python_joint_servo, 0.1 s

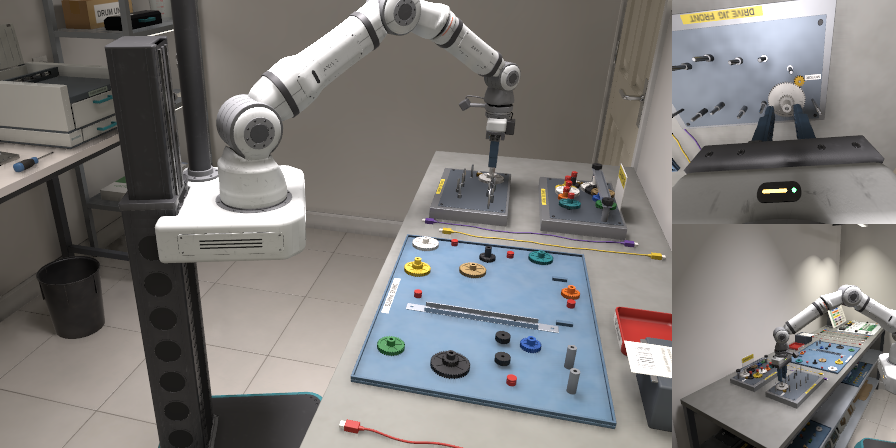R joints -24 53 71 0 57 44, 672 276 89, 0 -1 -100, 33 94 -1, 27. Torso joints 552. Base. Camera 174 -1234 615, 5 91 -42, 100 -5 0
arm.servo_j([-0.425, 0.920, 1.231, -0.005, 0.992, 0.764])
arm.gripper.move(0.027)
torso.move(0.552)
base.move(0.000, 0.000, 0.000)

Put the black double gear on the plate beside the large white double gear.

arm.servo_j([-0.387, 0.833, 1.347, -0.005, 0.965, 0.726])
